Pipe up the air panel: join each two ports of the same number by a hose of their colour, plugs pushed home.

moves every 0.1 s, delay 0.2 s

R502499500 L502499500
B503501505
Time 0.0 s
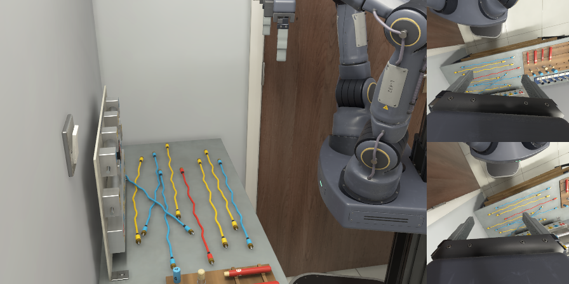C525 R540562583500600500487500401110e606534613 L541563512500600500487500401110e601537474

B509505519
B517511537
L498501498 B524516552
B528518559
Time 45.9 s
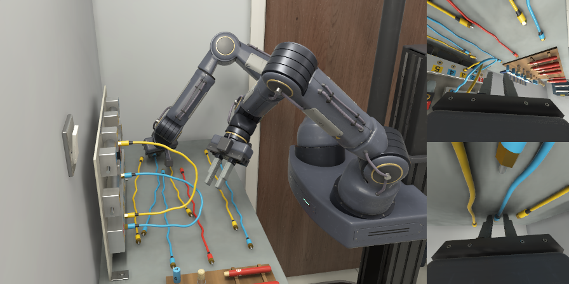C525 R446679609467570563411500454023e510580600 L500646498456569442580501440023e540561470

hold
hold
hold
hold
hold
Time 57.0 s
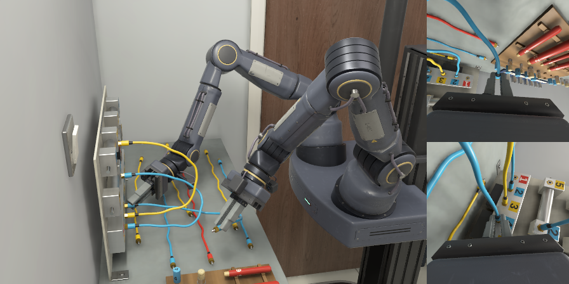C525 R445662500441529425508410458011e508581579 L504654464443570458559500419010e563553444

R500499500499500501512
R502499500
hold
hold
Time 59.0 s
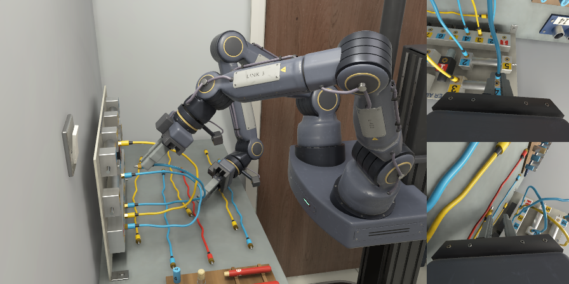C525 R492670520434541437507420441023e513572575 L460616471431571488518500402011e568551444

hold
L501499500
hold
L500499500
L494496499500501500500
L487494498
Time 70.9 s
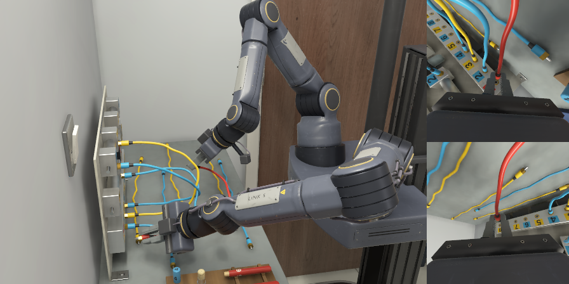C525 R485650534440575527460501408011e534550571 L459663466422552535513568428011e565595411

hold
L494497499
L488495497500499499500
L487495498
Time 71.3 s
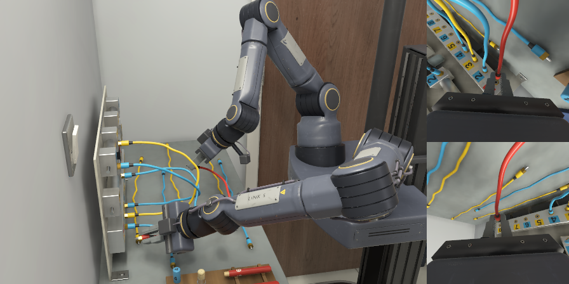C525 R485650534440575527460501408011e534550571 L458663466422552534513568428011e564595412

R501499501 L489497499
L489499498
L489499498500499501500
L487499496499498502500
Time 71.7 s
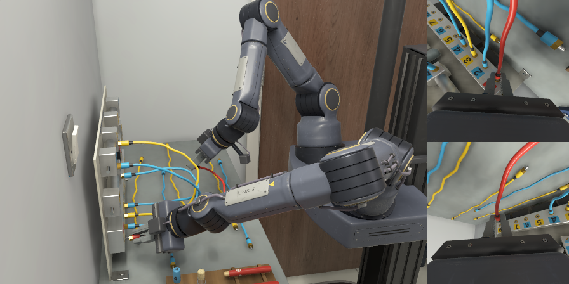C525 R485650534440575527460501408011e534550571 L453662465422553534514568428011e560590416

L483499495499497502500
L483499494
L485498494
hold
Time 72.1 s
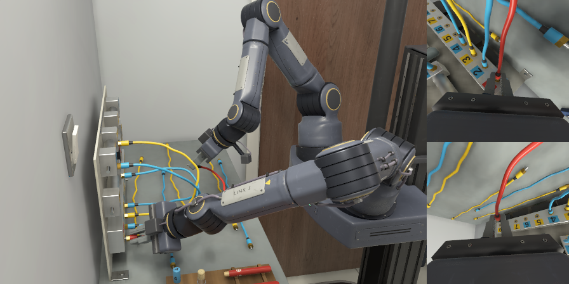C525 R486650534440575527460501408011e534550571 L452662465423553535515568429011e558590418

hold
L484498494
L482498494498497503500
L481498494498496503500
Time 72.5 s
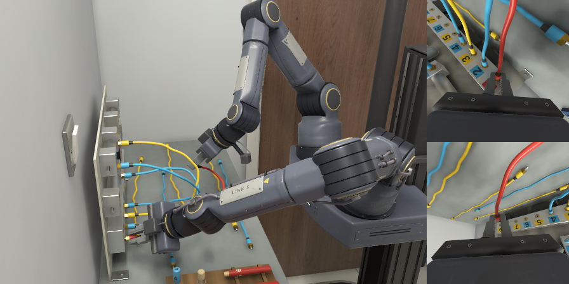C525 R485650534440575527460501408011e534550571 L451662465422553535515568428011e557589418

L481498494
L480498494
hold
hold
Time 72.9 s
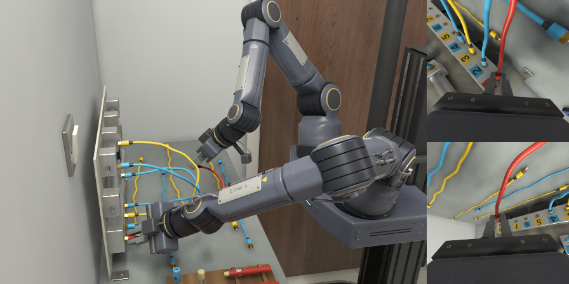C525 R486650534440575527460501408011e534550571 L451662465423553534515568428011e556589419

hold
L492499498499498502500
L500499500500500500512
L501499501
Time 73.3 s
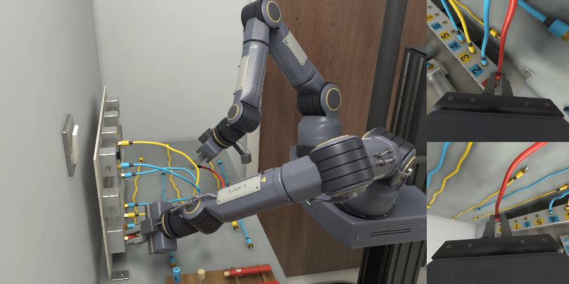C525 R485650534440575527460501408011e534550571 L450662464422553534515568428011e556589419

hold
hold
hold
hold
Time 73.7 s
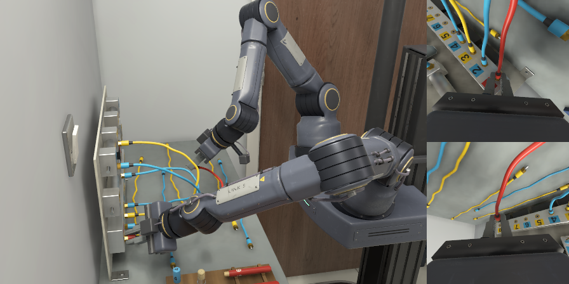C525 R485650534440575527460501408011e534550571 L450662464423553534515568428014e556588419

R501498500499499501500 L505499502
R500494496497494502500 L520498503
R499489492494488503500 L535497504
R498484488491485504500 L538496504500501501500
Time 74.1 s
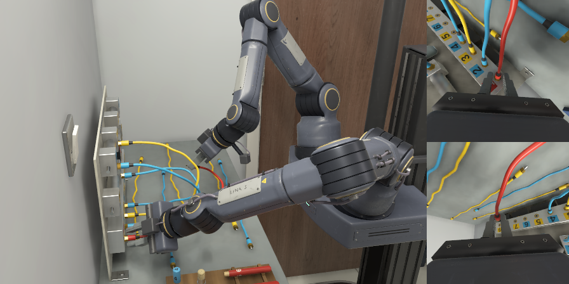C525 R484649533438575524463499407011e535549573 L453662465422553534515568428023e560590416

R495481486490484504500 L534495503e528506484
R491479484490484503500 L531493501497500500500e523490493
R488479482490484503500 L528491499493500498500e517476502
R485479482490484503500 L528489497491500496500
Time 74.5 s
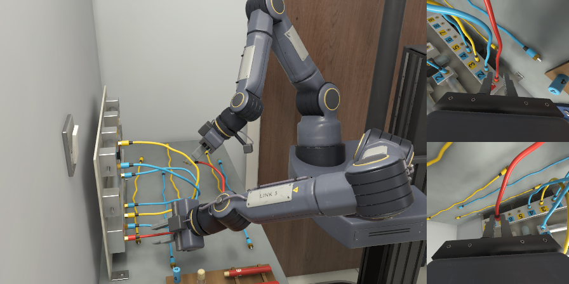C525 R483643528432573502483487402011e539546580 L467660465422553534514568428023e570593410

R481480482490484503500 L527488495488499495500
R474483483490485502500 L527487494486498494500
R468487484491486501500 L526487495485498493500
R461492488494491501500 L524487494485497493500
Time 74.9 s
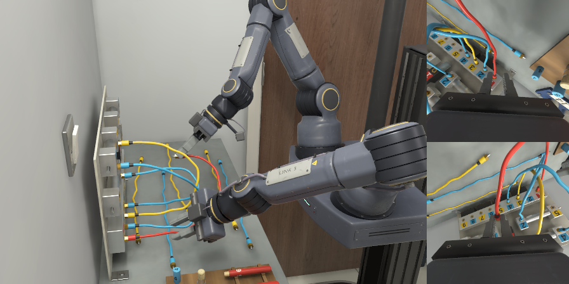C525 R475634519432569475507472404011e541544588 L479656463425562524518555418023e578580413

R455497491 L523487493484496493500
R459499494 L522487493484496493500e505459542
R469499496 L520488495486496493500e505469535
R483499498 L513492497491497496500e503484520
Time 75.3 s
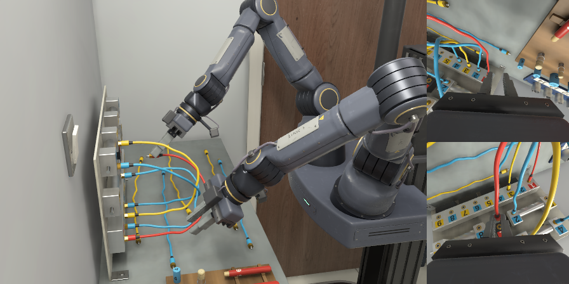C525 R458632514435566463518466408011e535548589 L489650460431573505527533409023e581558428

hold
hold
hold
hold
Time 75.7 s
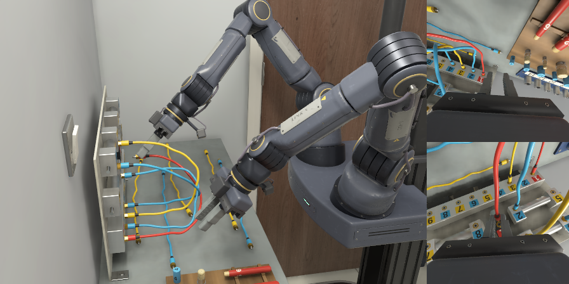C525 R451632513435566463517466408011e531552587 L493648459435576495532521408023e583549437

R491497499500500499500
R482495498
R482496498
R489498498
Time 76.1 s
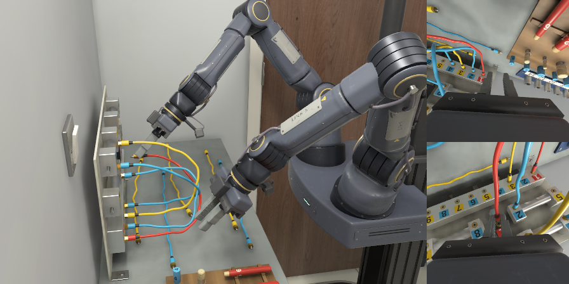C525 R448631512435567463517466408011e530552587 L493648459435576495532521408023e582549437

R490498499500501501500
R488499500500501502500
R486500500500501502500
R483500500
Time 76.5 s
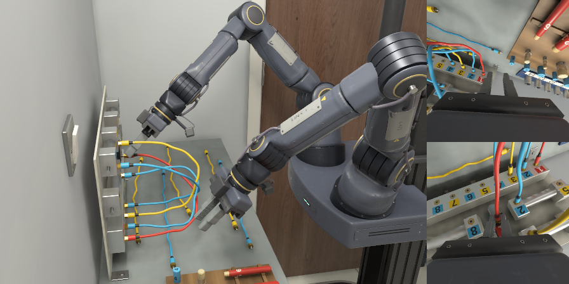C525 R443630512435567464517466407011e526556587 L493648459435576495532521408023e582549437

R483500501499501503500
R483500501
R485500501500502503500
R488500501500502502500
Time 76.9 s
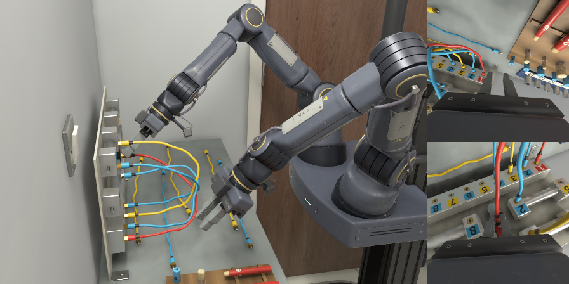C525 R441630511435566463517466408011e524557587 L493648459435576495532521408023e582550437

hold
R487500501
R485500501
R484500500
R492500501500501501500
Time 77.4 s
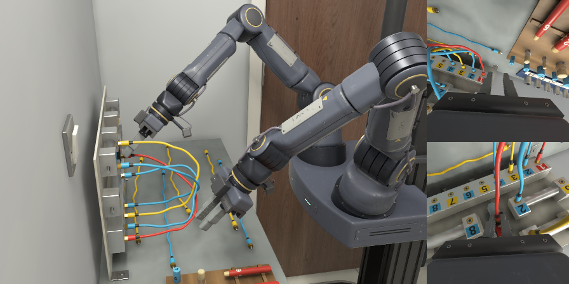C525 R441630511435566464517466407011e524558587 L493648459435576495531521408023e582550437

R500500501500501500512
R502500501
hold
R501500501500500500500 L502499501
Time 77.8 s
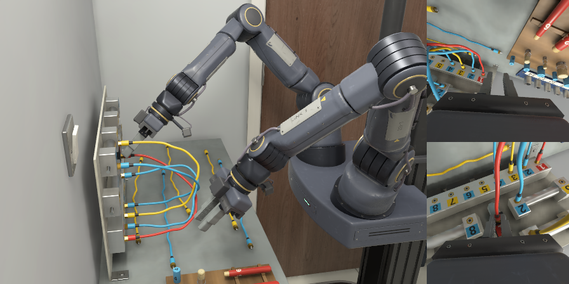C525 R441630511435567464516466407011e525557587 L492648459435576495532521408023e582550437

hold
hold
R505498502
R520497505 L501498502500499499500
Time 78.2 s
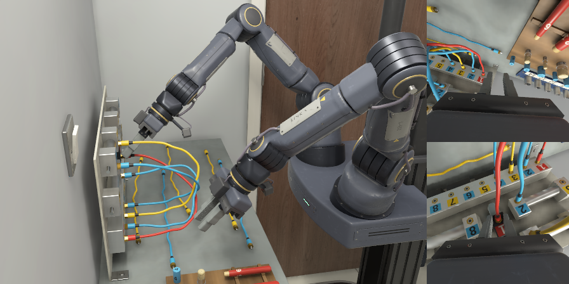C525 R441631511435567464516466407023e525557587 L493648459435576495532521408023e582550437

R535497508 L501497504499498499500
R537495509 L501497505499497499500
R534495509 L500497507499497498500
R538496508 L499497508499496498500
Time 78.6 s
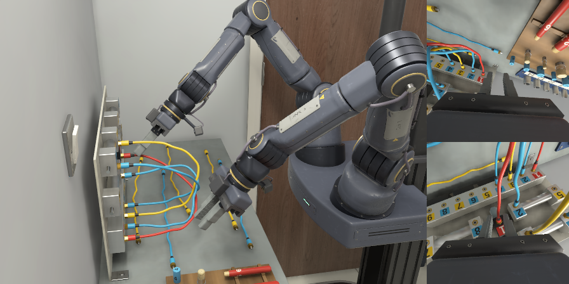C525 R453629514435567464516466407023e533550589 L493647460436577493534520408023e582549438

R545498510500501500500 L500497509498495498500
R543502516500505500500 L501496509498494498500
R534506523501510501500 L502496510498494498500
R524509529502515502500 L501497511498494498500
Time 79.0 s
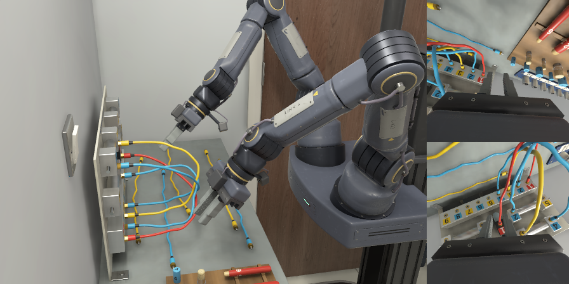C525 R470629519433566466514466407023e543544592 L493646464440579487541517411023e579549440

R516511533503518502500 L501497512498493498500
R509513536503518501500 L502498512498492498500
R503515539503518500500 L503498512497492499500
R498516542504519499500 L503499513497492499500
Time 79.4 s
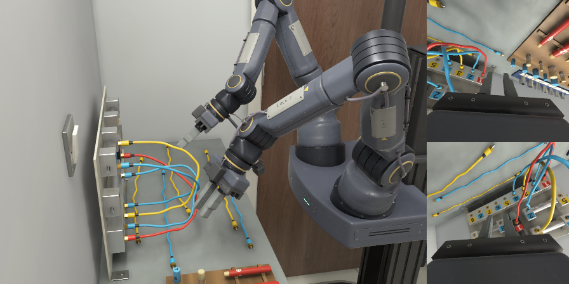C525 R477633530426565483495469405023e546542593 L493645468443580480550513414023e575549442

R493517544504519499500 L504499513497492499500
R488517545504519498500 L504500513497492499500
R486518546504519498500 L504500513497491500500
R483518546504519498500 L505501513498491500500
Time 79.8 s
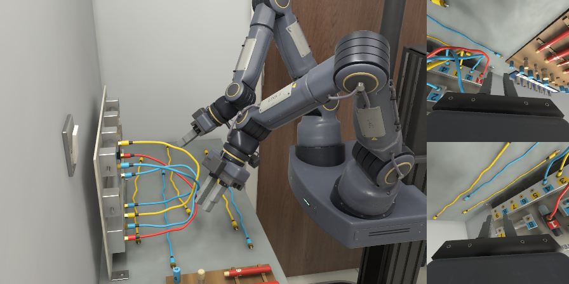C525 R475640548426567507469474409023e544543592 L494645473448580470560509420023e568550445

R480517545504518497500 L505501512498491500500
R478517545504518497500 L505501512497491500500
R477518544504518497500 L505502512497492500500
R476517542504518496500 L505502512497492500500
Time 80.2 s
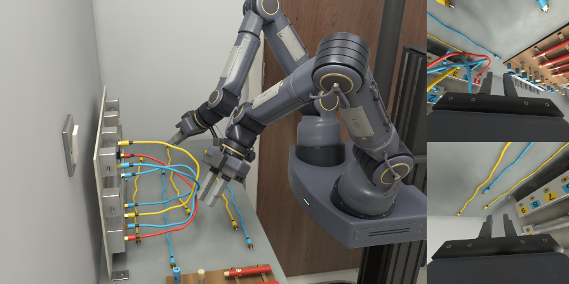C525 R467648568434568530444481419023e537547590 L496646478453578460570506429023e560552450

R475516539503518496500e474522500 L506502511497491500500
R474516538503518496500 L506502511497491501500
R474517535503518495500 L505503511497492501500
R475515529503517495500 L505503510497493501500
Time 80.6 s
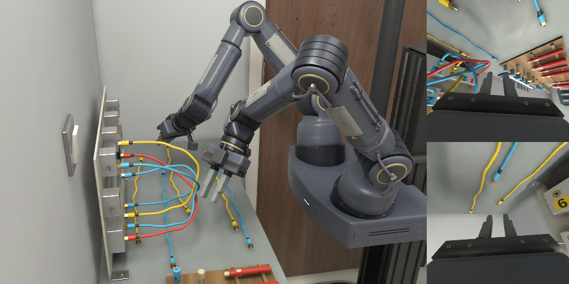C525 R456656586449570550423489437023e527555589 L498647483458576451579503438023e552554456

R475515525503517495500 L506503509497493501500
R477515519502514496500 L506503509497493501500
R479515514501511497500 L505503509497493501500
R481514506501506498500 L504503508497494501500e488509511
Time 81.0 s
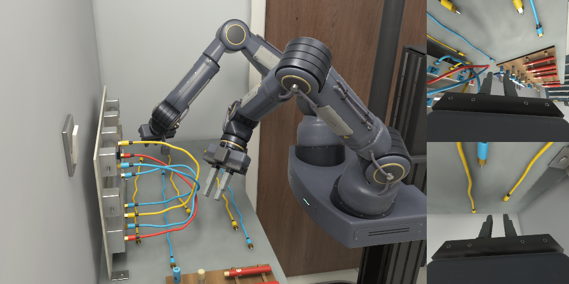C525 R444663598470571564409498459023e516567588 L500648488463573443585502447023e546557463

R483514500 L504503506498495501500
R490508498 L503501503499497500500
L502499501
hold
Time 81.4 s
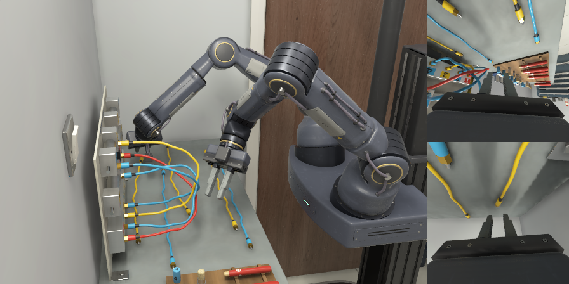C525 R436670601477571567406501466023e508580586 L501650491467571437589501454023e541560469

hold
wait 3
R501498499
R501498498 L501500499
hold
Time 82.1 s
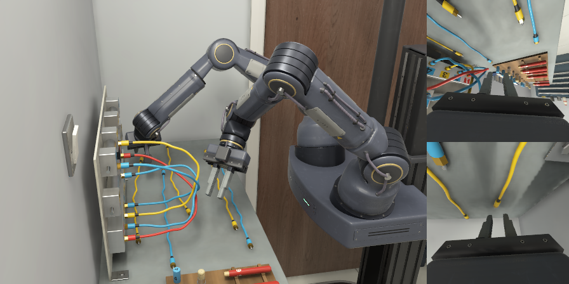C525 R436670600476571567406501466023e508581586 L501650491468571437589501455023e541560469

hold
hold
R500510499499499501500
R500521498499498501500
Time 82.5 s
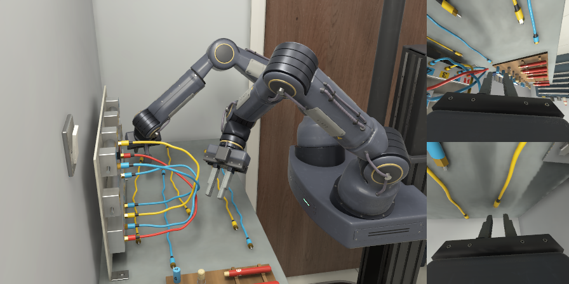C525 R436669600476571567406501466023e508581586 L501650491468571437589501455023e541560469

R500523499500498500500
R501518499
R501509500
hold
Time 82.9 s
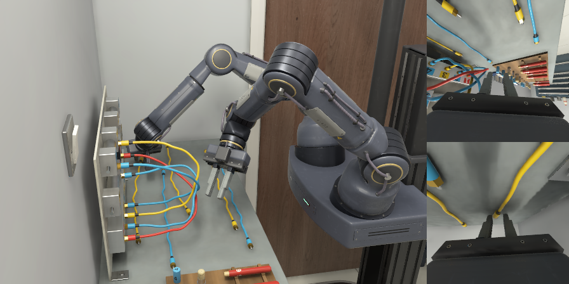C525 R435678600474571566407500463023e506585585 L501650491468571437589501455023e541560469

hold
R501500500500500500477
hold
hold
hold
